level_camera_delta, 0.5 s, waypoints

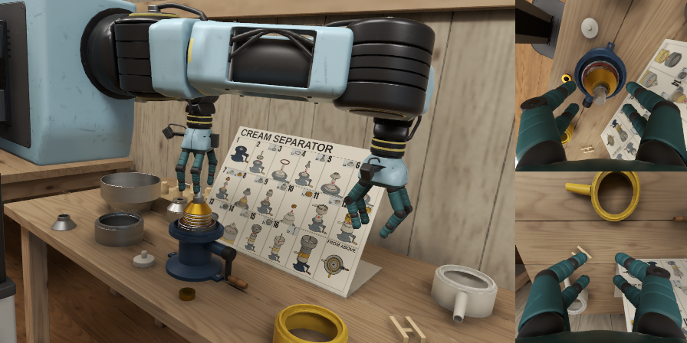R 245 243 700, -1 100 0, -78 -1 62, 37, tips 19 -26 132, 19 27 131, -19 26 131, -19 -25 131. L -126 250 912, 1 100 0, 26 0 97, 67, tips 19 41 131, 19 -42 131, -19 -41 131, -19 41 131. Base. Camera 473, 2 22 97, 100 -9 0

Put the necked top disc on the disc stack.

R500500500t500500500i500500500m500500500r500500500 L484479507500501501501t500500500i500500500m500501500r500500500 B500500500
